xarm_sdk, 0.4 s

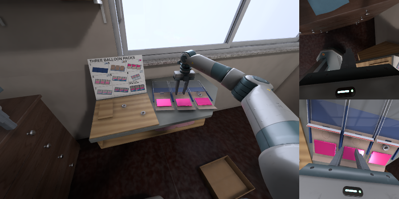R 737 -337 73, 0 0 -100, -6 -100 0, 46. L 468 468 212, 0 0 -100, 100 0 0, 0. Base. Head -9 40. Camera 139 -13 558, 75 -12 -65, -16 -99 0
right.set_servo_cartesian([737.2, -336.8, 72.6, -180.0, -0.1, -3.3])
right.set_gripper_position(304)
left.set_servo_cartesian([468.3, 467.9, 212.2, 179.9, 0.0, 89.9])
left.set_gripper_position(0)
base.move(0.0, 0.0, 0.0)
head.move(-9.2, 40.4)

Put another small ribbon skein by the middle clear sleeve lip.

right.set_servo_cartesian([732.9, -217.5, 72.5, -179.8, 0.1, -0.8])
left.set_servo_cartesian([468.5, 468.2, 212.0, 179.8, 0.2, 89.9])
